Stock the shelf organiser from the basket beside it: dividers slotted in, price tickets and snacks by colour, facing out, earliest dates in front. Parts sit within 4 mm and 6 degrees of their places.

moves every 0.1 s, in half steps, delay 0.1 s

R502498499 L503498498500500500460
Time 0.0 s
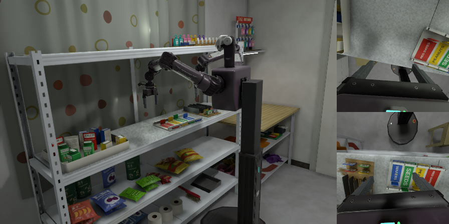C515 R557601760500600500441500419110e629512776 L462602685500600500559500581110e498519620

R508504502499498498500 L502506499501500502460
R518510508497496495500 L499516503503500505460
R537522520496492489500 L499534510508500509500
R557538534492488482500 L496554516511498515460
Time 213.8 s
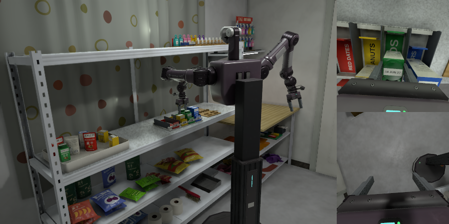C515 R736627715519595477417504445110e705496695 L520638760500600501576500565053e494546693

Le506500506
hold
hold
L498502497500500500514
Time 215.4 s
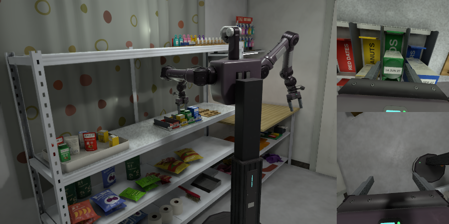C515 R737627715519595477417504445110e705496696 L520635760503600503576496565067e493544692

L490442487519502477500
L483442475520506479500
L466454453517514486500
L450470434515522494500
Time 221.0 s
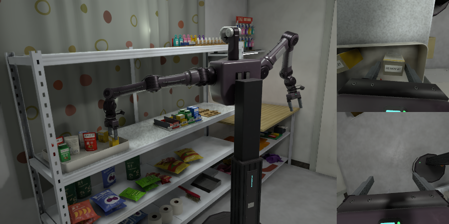C515 R736627715519595477417504445110e705496696 L402640631500600500564500423067e473552624

hold
hold
hold
L502498499500500500460
L502498499500500500460
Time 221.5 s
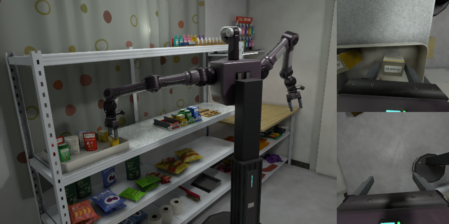C515 R736627715519595477417504445110e705496696 L402640631500600500564500423067e473552624

L503498498500500500460
L503496498500500500460
L503496498500500500490
L502498499500500500490
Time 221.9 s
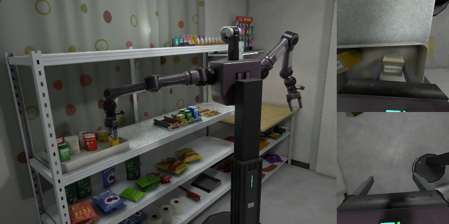C515 R736627715519595477417504445110e705496696 L402640631500600500564500423055e473552624

L502498499500500500490
hold
hold
hold
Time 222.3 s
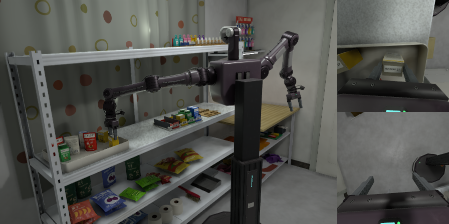C515 R736627715519595477417504445110e705496696 L402640631500600500564500423055e473552625

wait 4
L505496497
hold
hold
hold
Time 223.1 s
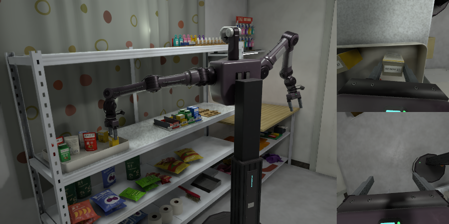C515 R736627715519595477417504445110e705496696 L402640630500600500564500423055e473552624

L503484501501500502505
L504470500502500503500
L507454496504500511500
L510442497507500519500
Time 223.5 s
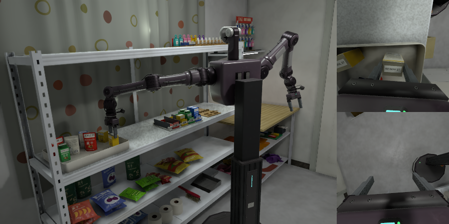C515 R736627715520595477417504445110e705496696 L403636631498600500564502423055e474550621

L514430496510498522500e544472401
L516424500514498524500
L528428516516494521500e554480421
L544440544520486514500e549484437
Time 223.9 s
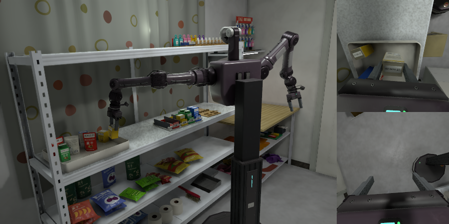C515 R736627715519595477417504445110e705496695 L405621630480598508564519425055e484543598

L558462568521478504500e534496459
L566484582519472493500e519492480
L568496586516470488500
L569500587515470487500
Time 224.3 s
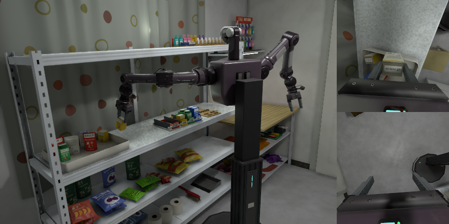C515 R736627715519595477417504445110e705496696 L418614645477596518576530442055e492541588

L567498588515470487500
L568498586514470485500
L569498585513470483500e482496522
L568498586512470484500e478498526
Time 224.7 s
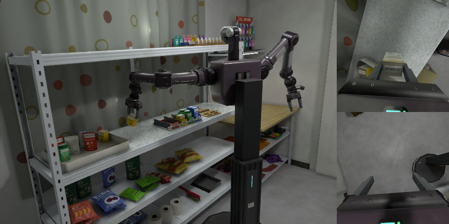C515 R736627715519595477417504445110e705496696 L433614665482595524590526464055e490542590

L567500584511470482500e473512534
L568498586511470482500
L566498587508470482500
L567498584505470481500
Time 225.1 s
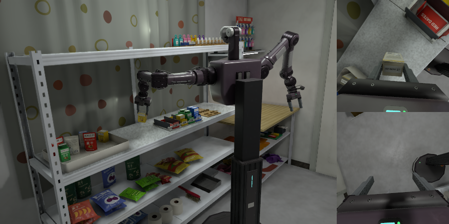C515 R736627715519595477417504445110e705496696 L448614685488595527598515488055e485543597

L567498584506470483500
L565498585506470483500
L565498585505470481500
L565498585503470482500
